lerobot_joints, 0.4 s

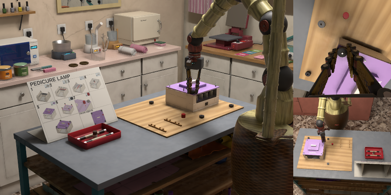R joints 17 13 32 90 0 44 56, 569 -169 137, 1 -1 -100, 96 29 1, 25. Torso joints 264. Base. Camera -692 1731 844, 61 -73 -31, -77 -64 0
{"j1.pos": 17.5, "j2.pos": 12.7, "j3.pos": 32.3, "j4.pos": 90.3, "j5.pos": -0.1, "j6.pos": 43.8, "j7.pos": 55.9, "grip.pos": 19, "t1.pos": 264.1, "forward.pos": 0.0, "left.pos": 0.0, "turn_left.pos": 0.0}

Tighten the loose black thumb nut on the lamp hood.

{"j1.pos": 17.4, "j2.pos": 12.8, "j3.pos": 32.2, "j4.pos": 90.2, "j5.pos": 0.0, "j6.pos": 43.9, "j7.pos": 58.1, "grip.pos": 26, "t1.pos": 264.1, "forward.pos": 0.0, "left.pos": 0.0, "turn_left.pos": 0.0}
